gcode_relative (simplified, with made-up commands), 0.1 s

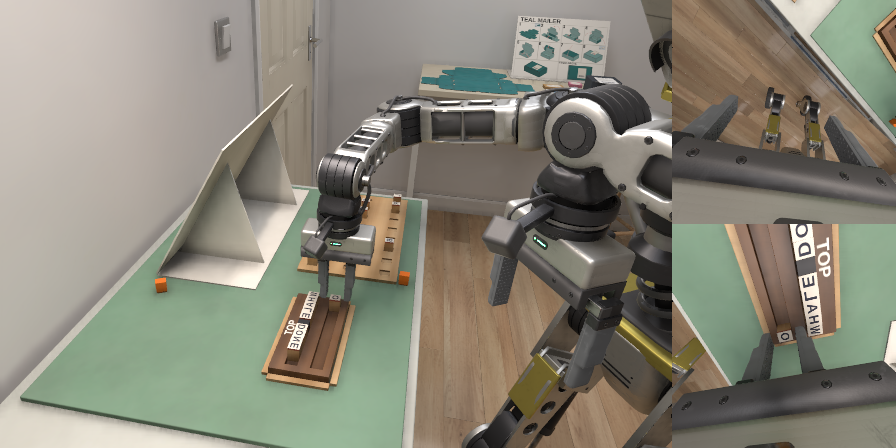R 466 -205 57, 0 0 -100, 87 -50 0, 29. L 381 135 237, 0 0 -100, 0 -100 0, 110. Base. Camera 703 431 570, -30 -82 -49, -95 32 3

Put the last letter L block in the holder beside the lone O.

T1 G91 G1 X-12.7 Y-15.2 Z5.5
